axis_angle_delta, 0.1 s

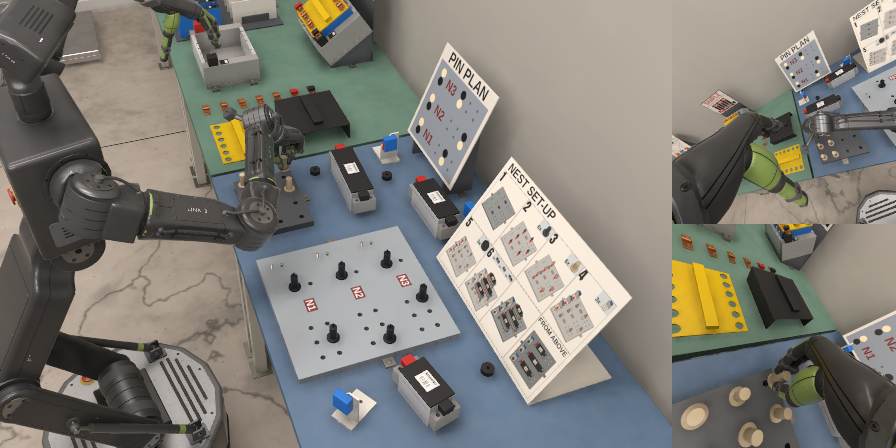R 557 33 55, 0 0 -100, 88 48 0, 9, tips 16 35 124, 23 59 125, 7 58 126, -9 40 61, -21 40 56. L 360 37 434, 0 0 -100, -100 0 0, 96, tips 15 12 123, 21 -106 124, 4 -106 125, -13 -107 122, -28 -104 102. Base. Camera -74 -1247 1174, 38 62 -69, 85 -53 0

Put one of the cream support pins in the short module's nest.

right position: 0.5 -2.2 3.2; rotation: -0.09 0.21 -0.97 0.5; gripper: 0.0; thumb: 0.0 0.7 -0.2; index: 0.0 -0.4 -0.1; middle: 0.0 -0.4 -0.1; ring: -0.1 0.1 -0.1; little: 0.0 0.0 -0.1
left position: 0.0 0.0 0.0; rotation: 0.73 -0.68 -0.07 0.1
